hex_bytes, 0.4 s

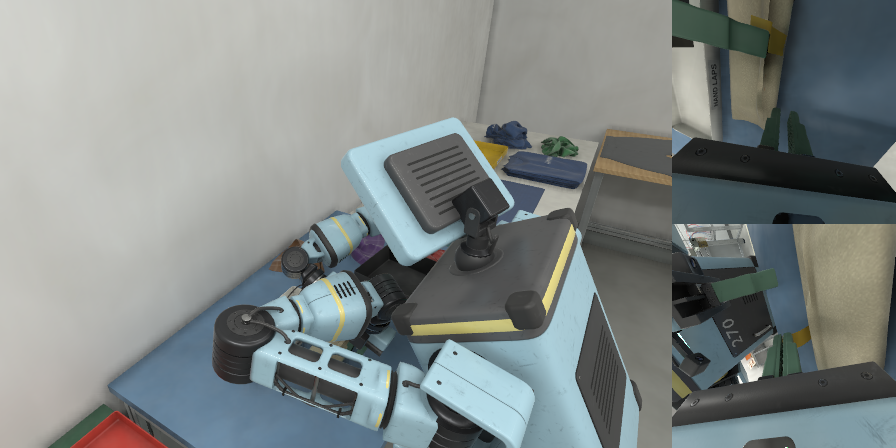R 41 756 827, 72 50 -48, -42 87 27, 2. L 35 773 741, -29 94 18, 79 34 -51, 12. Base. Camera 821, 0 50 86, 100 1 0

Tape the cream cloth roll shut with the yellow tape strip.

8038087E5800800800F99800800800800800800E3E800800800
